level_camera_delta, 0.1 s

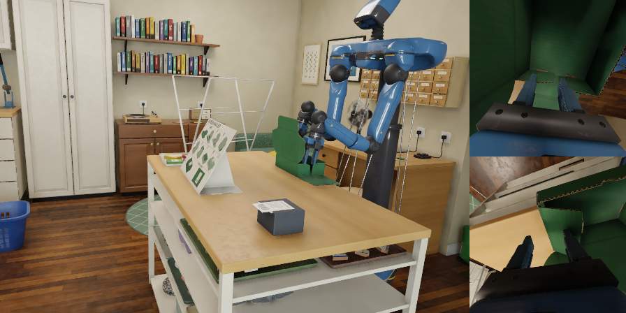R 347 361 1955, -30 94 -12, 29 -3 -96, 60. L 390 401 1725, -15 99 -2, 94 14 32, 43. Base. Camera 1309, 1 22 98, 100 -5 0

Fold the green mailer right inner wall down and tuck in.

R494524488503496502501 L501509499501500498501
